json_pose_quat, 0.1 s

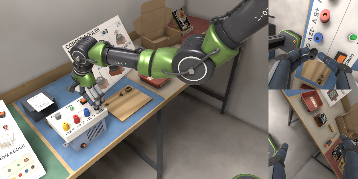R 491 -79 217, 57 14 -81, 80 -30 51, 126, tips 0 -75 146, 12 74 147, -12 74 147. L 589 532 146, -21 -7 -97, 91 34 -22, 21, tips 0 20 145, 12 -18 146, -12 -18 146. Base. Camera -30 727 703, 66 -41 -63, -57 -82 -7
{"right": {"position": [0.491, -0.079, 0.217], "rotation": [0.122, 0.755, 0.579, 0.284], "gripper": 0.126, "thumb": [0.000, -0.075, 0.146], "index": [0.012, 0.074, 0.147], "middle": [-0.012, 0.074, 0.147]}, "left": {"position": [0.589, 0.532, 0.146], "rotation": [0.065, -0.565, -0.817, 0.091], "gripper": 0.021, "thumb": [0.000, 0.020, 0.145], "index": [0.012, -0.018, 0.146], "middle": [-0.012, -0.018, 0.146]}, "base": [0.000, 0.000, 0.000]}

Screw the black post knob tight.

{"left": {"position": [0.590, 0.531, 0.146], "rotation": [0.065, -0.562, -0.819, 0.093], "gripper": 0.022, "thumb": [0.000, 0.021, 0.145]}}
